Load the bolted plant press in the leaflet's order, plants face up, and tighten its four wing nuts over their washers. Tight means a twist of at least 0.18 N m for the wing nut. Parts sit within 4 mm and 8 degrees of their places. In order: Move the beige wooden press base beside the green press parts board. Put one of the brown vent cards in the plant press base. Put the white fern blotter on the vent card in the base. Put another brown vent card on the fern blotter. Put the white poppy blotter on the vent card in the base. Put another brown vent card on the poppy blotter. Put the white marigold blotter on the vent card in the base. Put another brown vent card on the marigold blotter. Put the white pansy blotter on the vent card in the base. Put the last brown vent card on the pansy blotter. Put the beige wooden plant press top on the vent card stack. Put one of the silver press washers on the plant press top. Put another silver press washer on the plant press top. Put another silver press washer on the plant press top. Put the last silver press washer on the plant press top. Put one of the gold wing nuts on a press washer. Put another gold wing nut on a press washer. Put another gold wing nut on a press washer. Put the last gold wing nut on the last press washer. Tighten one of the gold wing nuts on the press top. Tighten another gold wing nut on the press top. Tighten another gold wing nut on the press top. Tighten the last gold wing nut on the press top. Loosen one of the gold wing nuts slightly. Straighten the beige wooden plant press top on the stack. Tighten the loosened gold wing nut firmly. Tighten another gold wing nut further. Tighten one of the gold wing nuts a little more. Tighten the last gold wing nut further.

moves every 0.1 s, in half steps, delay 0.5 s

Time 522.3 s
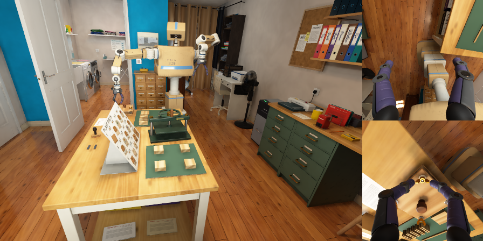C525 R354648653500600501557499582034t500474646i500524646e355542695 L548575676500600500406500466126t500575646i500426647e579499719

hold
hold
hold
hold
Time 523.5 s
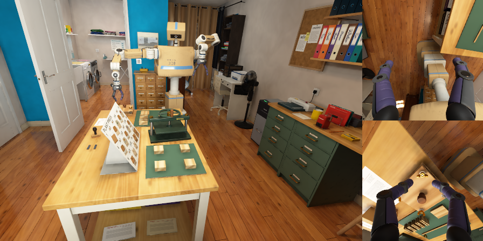C525 R354640653500600501557500582040t500471646i500528646e353541699 L548575676500600500406500466126t500575646i500426647e579499720

R503482497500462500500
R503480493500442500500
R505482489500428500500
R503488486500420500500
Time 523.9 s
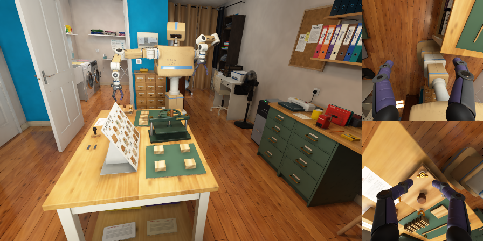C525 R354640653500600501557499582040t500471646i500528646e353541699 L548575676500600500406500466126t500575646i500426647e579499719

R504492484500418500500
R504496484500420500500
R504498484498418499500
R504500484498418499500
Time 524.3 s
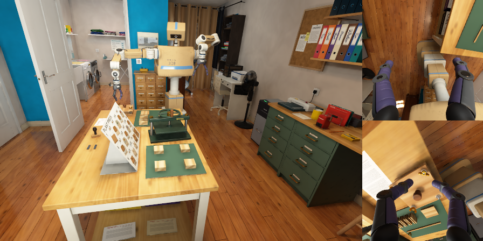C525 R354637651500600501523499597040t500471646i500528646e353540698 L548575676500600500406500466126t500575646i500426647e579499719

R505500483500418500500
R505500483500418500500
R506500481500418500500
R505502483498418499500
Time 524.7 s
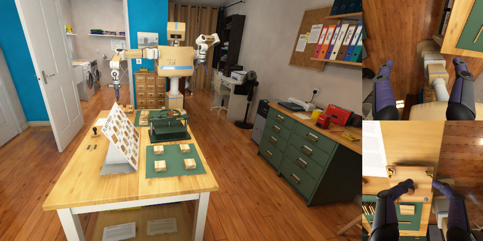C525 R355636647500600501467499594040t500471646i500528646e355541695 L548575676500600500406500466126t500575646i500426647e579499719

R506502481498420499500e514498476
R505500483499428502500
R505498483499440502500
R504498491500460500500
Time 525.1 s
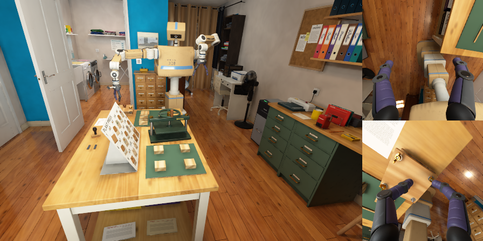C525 R355637644500600501425500566040t500471646i500528646e356541692 L548575676500600500406500466126t500575646i500426647e579499720

R502498494500480500500
hold
hold
R500496504498500499500
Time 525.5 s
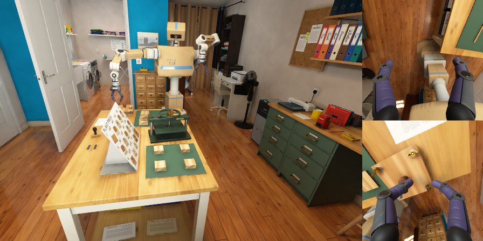C525 R356638639500600500402500518040t500471646i500528646e359541687 L548575676500600500406500466126t500575646i500426647e579499720

hold
hold
B500501501
B498509509
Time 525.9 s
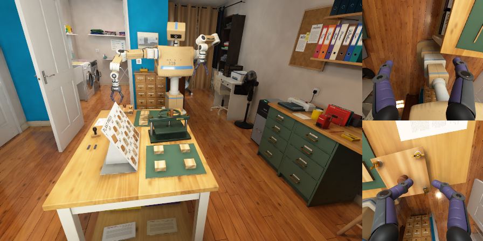C525 R357639638500600501400500505040t500471646i500528646e360542685 L548575676500600500406500466126t500575646i500426647e579499720

B495523522
R508490506 B491537537
R512488507499500502500 B487548548
B486553553
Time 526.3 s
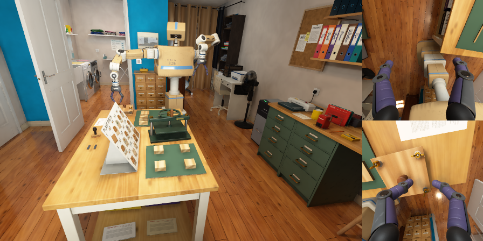C525 R356638638500600500400500504040t500471646i500528646e360542686 L548575676500600500406500466126t500575646i500426647e579499720

B486553552
B488547546
B491534534
B496518518
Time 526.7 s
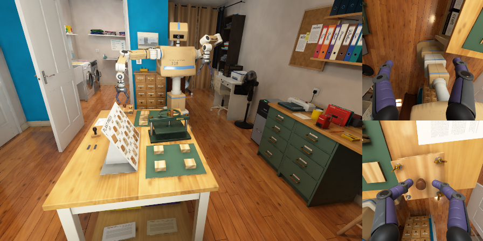C525 R380638634500600500400500495040t500471646i500528646e378541683 L567575690500600500410500457126t500575646i500426647e595499737

B502506509
B511500510
B520499518
B528499526
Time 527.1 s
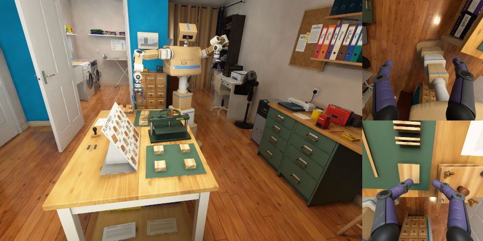C525 R410638634500600500401500483040t500471646i500528646e400542681 L589575711500600500415500447126t500575646i500426647e608499757

B535499533
B539499536
B542500539
B542500539
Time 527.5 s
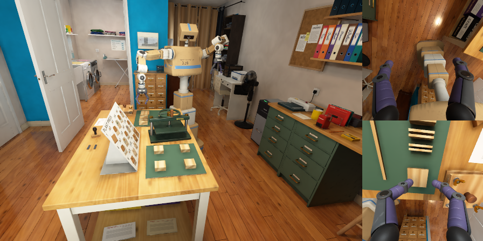C525 R417639629500600500402500480040t500471646i500528646e409542677 L593575713500600500417500444126t500575646i500426647e612499763

R498496506 B538499536
B532499530
B526500524
B516500515
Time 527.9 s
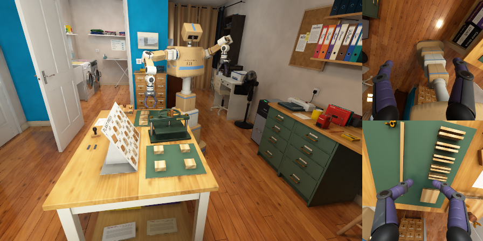C525 R444638606500600500405500469040t500471646i500528646e431542652 L610575709500600500424500435126t500575646i500426647e624499761

hold
hold
hold
hold
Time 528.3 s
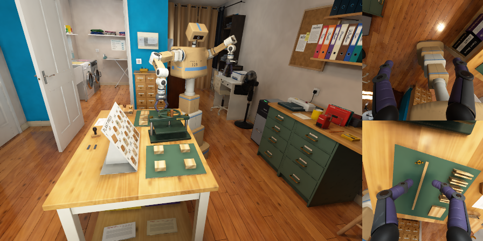C525 R465639591500600500408500462040t500471646i500528646e445542638 L622575706500600500430500429126t500575646i500426647e631499760

hold
R502492501500518500500
R498488504500538500500
R498488506500558500500 L498496506
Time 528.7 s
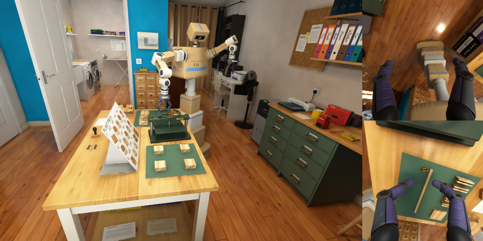C525 R469638588500600500408500460040t500471646i500528646e451542633 L624575707500600500431500428126t500575646i500426647e633499760

R498490506499572502500
R501494503499582502500
R501498503498582499500
R500502504498582499500
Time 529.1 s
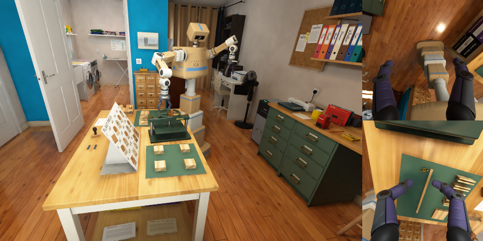C525 R470638588500600500405500467040t500471646i500528646e452542632 L625575706500600500431500428126t500575646i500426647e633499760

R498504504500580500500
R498506504500582500500
R501506503498582499500
R498508504498582499500
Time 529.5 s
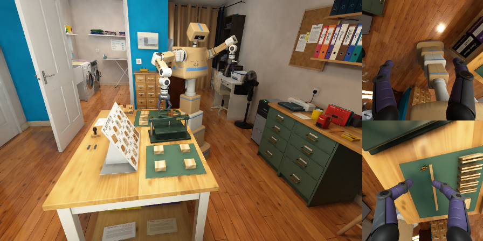C525 R469637588499600500402499518040t500471646i500528646e451542633 L624575707500600500431500428126t500575646i500426647e633499760

R498510504500580500500
R498512504500580500500
R500512504500582500500
R498514504500582500500
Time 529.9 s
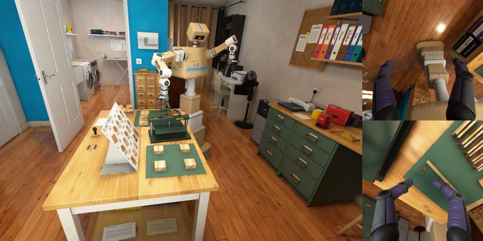C525 R469639588500600500427500568040t500471646i500528646e451543633 L624575706500600500431500428126t500575646i500426647e633499760

R498514504498582499500
R498516504498582499500
R500518504500580500500
R500522504500582500500e519510491
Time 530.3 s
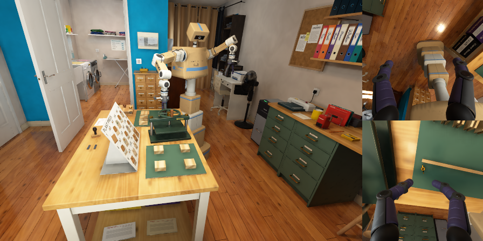C525 R469642588500600500483500599040t500471646i500528646e452545632 L624575706500600500431500428126t500575646i500426647e633499760

R501524503500580500500
R499524502498574499500
R498526506500568500500
R498524504500556500500
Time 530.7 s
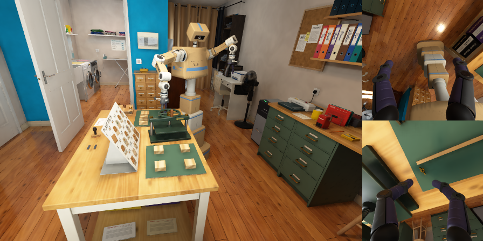C525 R469645588500600500533500594040t500471646i500528646e452546632 L624575707500600500431500428126t500575646i500426647e633499760

R498522504500542500500
R499514502498526499500
R500506504498514499500
hold
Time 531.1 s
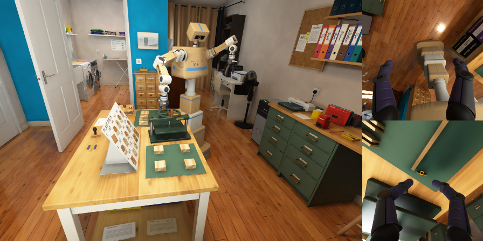C525 R469652588500600500581500559040t500471646i500528646e456549631 L624575706500600500431500428126t500575646i500426647e633499760

hold
hold
hold
hold
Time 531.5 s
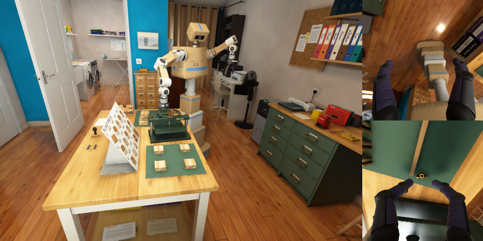C525 R468656588500600500591500540040t500471646i500528646e457552631 L624575706500600500431500428126t500575646i500426647e633499760

R498504504500494500500
R497514503499488502500
R497524503499488502500
R497526503500492500500t500505500i500495500
R497522503t500501500i500498500
R498514504500498500500t500505499i500492498
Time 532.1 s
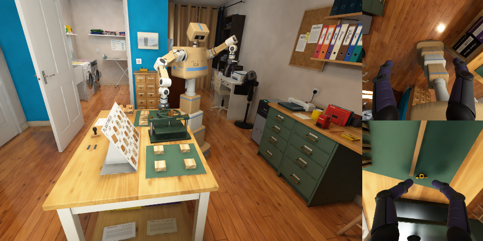C525 R469656588500600500592500540040t500471646i500528646e457552631 L624575706500600500431500428126t500575646i500426647e633499760

R500506504t500504500i500496500
R500500504i500496501
Rt500503501i500502501
Rt500503499i500495498
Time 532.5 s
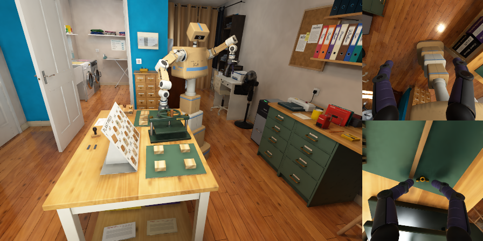C525 R468662588500600500589500546036t500474646i500526646e460555631 L624575706500600500431500428126t500575646i500426647e633499760

Rt500507497i500487495
R500494506t500511496i500481493
R494484508i500483494
R485470515t500512496i500483494
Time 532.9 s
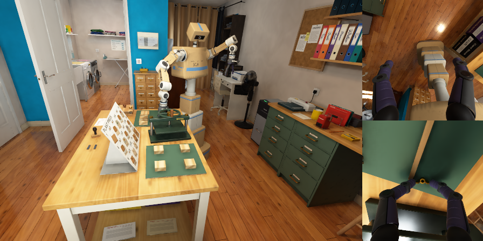C525 R468663588500600500588500547029t500477646i500523647e461557631 L624575707500600500431500428126t500575646i500426647e633499760

R456460538500496500500
R429456562500494500500
R408456577500492500500
R404456582501490498500
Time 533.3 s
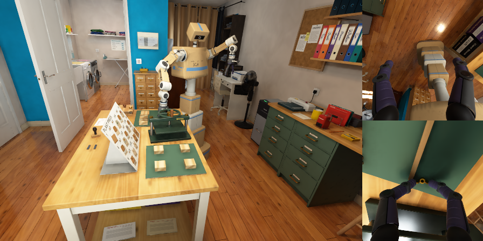C525 R468663588500600500588500547025t500478645i500520645e461557631 L624575706500600500431500428126t500575646i500426647e633499760

R405458580501488498500
R404458582500486500500e436442560
R403462583502484501500
R402464585503484499500
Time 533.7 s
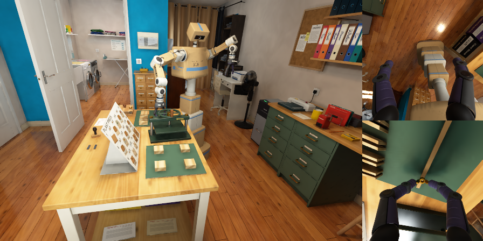C525 R455655599499600500587501550025t500478645i500520645e444546638 L624575707500600500431500428126t500575646i500426647e633499760

R401466583501484498500
R401466583501482498500
R404468582500480500500
R400470585500480500500e480470550
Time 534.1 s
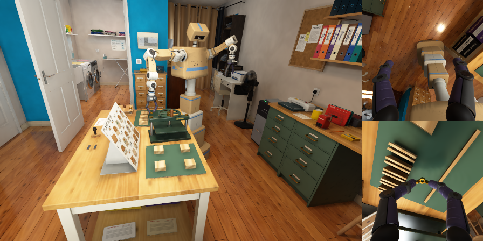C525 R438648613499600499582501557025t500478645i500520645e434536647 L624575707500600500431500428126t500575646i500426647e633499760

R402474585500478500500e481480546
R402478585500478500500e483490541
R406484582500478500500e486498533
R412490577500478500500e486510529
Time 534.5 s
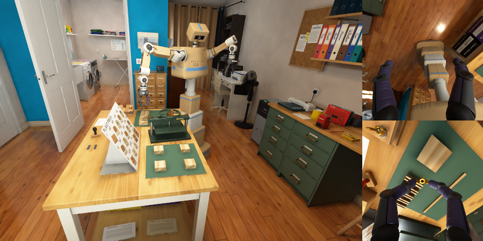C525 R415641631499600500573500568025t500478645i500520645e425523661 L624575707500600500431500428126t500575646i500426647e633499759

R428500566500482500500e484522528
R445508551500486500500e483530530
R465510533e486528523
R481508520501496503500e492520514
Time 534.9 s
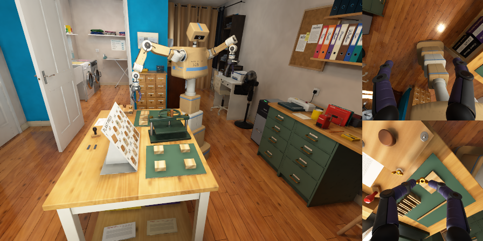C525 R395637648500600500562500579025t500478645i500520645e422520670 L624575707500600500431500428126t500575646i500426647e633499759

R494504510
hold
hold
hold
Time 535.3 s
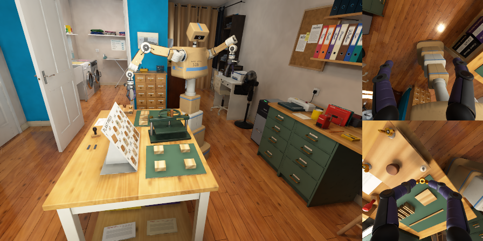C525 R384638657500600500554500584025t500478645i500520645e419523675 L624575707500600500431500428126t500575646i500426647e633499759

hold
hold
hold
R500498500
hold
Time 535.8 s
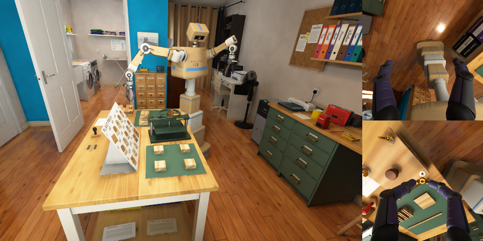C525 R382640659499600501553500585025t500478645i500520645e418526677 L624575707500600500431500428126t500575646i500426647e633499759

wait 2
R500506504498500499500e494514508
R500516504e490528520
R498526504e490538520
R499528502e493540512
R499522502500500500500e495534513
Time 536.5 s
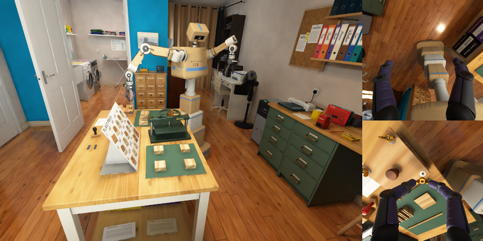C525 R382640658499600501553500585025t500478645i500520645e418526677 L624575707500600500431500428126t500575646i500426647e633499759

R501516503500502500500e497528507
R501510503500506500500e497522507
R501510503500514500500
R499504502500534500500e497524514
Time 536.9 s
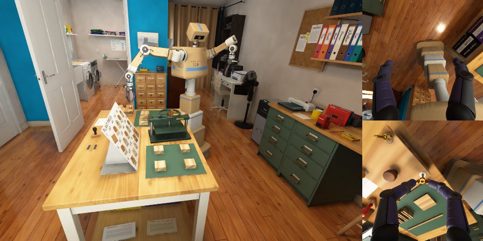C525 R382644659500600500553500585025t500478645i500520645e416532680 L624575707500600500431500428126t500575646i500426647e633499759

R499500502500550500500t500509497i500487496e495530522
R500498500500554500500t500503499i500495499
R502498501500546500500t500498500i500501500
R502498501500530500500t500496500i500502500
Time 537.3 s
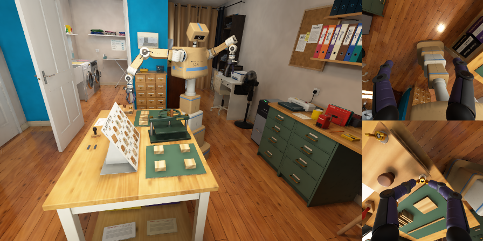C525 R382647659500600500554500584025t500478645i500520645e416536682 L624575707500600500431500428126t500575646i500426647e633499759

Rt500496500i500503499
R499492502t500497500
R498484504i500502500
R500466504t500499501i500503501
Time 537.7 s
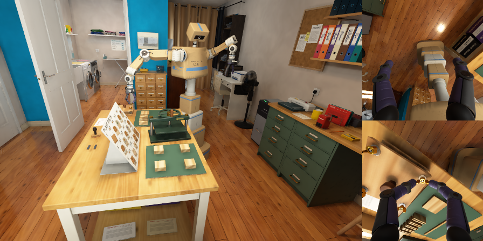C525 R382648659500600500579500562027t500478645i500521646e415541686 L624575707500600500431500428126t500575646i500426647e633499759

R501452503t500499501
R501458503t500499501i500502501
R501474503t500499500i500502501
R499488502t500499500
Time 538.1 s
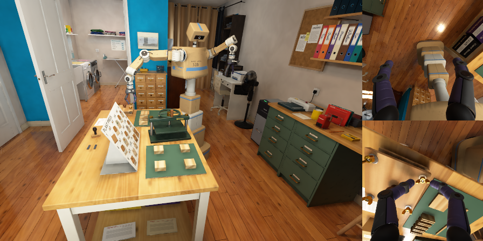C525 R382648658500600500584500554033t500474645i500524645e415541687 L624575706500600500431500428126t500575646i500426647e633499759

hold
hold
hold
hold
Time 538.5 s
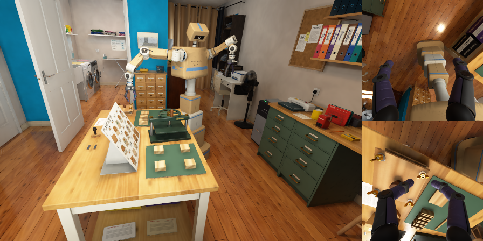C525 R382641659500600500584500554037t500473646i500527646e415535688 L624575707500600500431500428126t500575646i500426647e633499759

hold
hold
hold
hold
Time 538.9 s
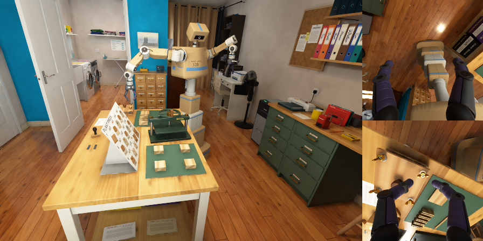C525 R382640658500600500584500554039t500472646i500528647e415534688 L624575707500600500431500428126t500575646i500426647e633499759

hold
hold
R529498499
R561498493
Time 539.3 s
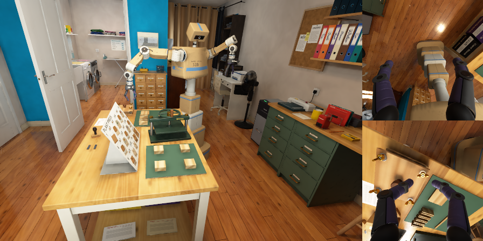C525 R382640658500600500584500554039t500472646i500528647e415534688 L624575707500600500431500428126t500575646i500426647e633499759

R595498485500498500500
R615500482500496500500e499494517
R629502480500494500500e500502506
R629504480499492497500e500510496
